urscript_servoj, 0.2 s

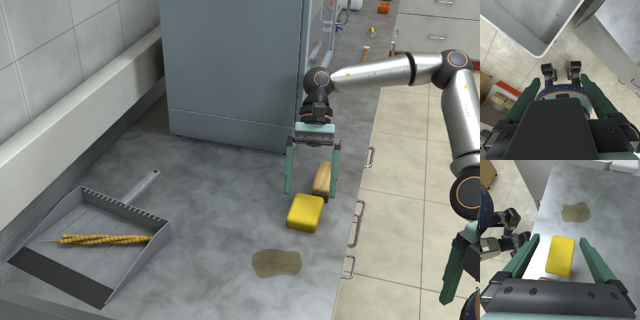R joints 39 132 -46 102 -18 74 -78, 298 -445 89, 39 54 -75, 79 -61 -3, 80. L joints 148 5 -108 75 -32 97 -116, 348 -5 196, 0 0 -100, 0 -100 0, 80. Torso joints 158. Camera 814 246 736, -38 -74 -56, -89 46 0
servoj([0.6805, 2.2953, -0.8088, 1.7821, -0.3189, 1.2961, -1.3551]) # right
rq_move(1) # right
servoj([2.5787, 0.0948, -1.8928, 1.3109, -0.5671, 1.6966, -2.0320]) # left
rq_move(0) # left
set_torso([0.158])

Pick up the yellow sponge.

servoj([0.7062, 2.3693, -0.9081, 1.7831, -0.2321, 1.2645, -1.4260]) # right
servoj([2.5794, 0.0941, -1.8926, 1.3092, -0.5671, 1.6977, -2.0326]) # left
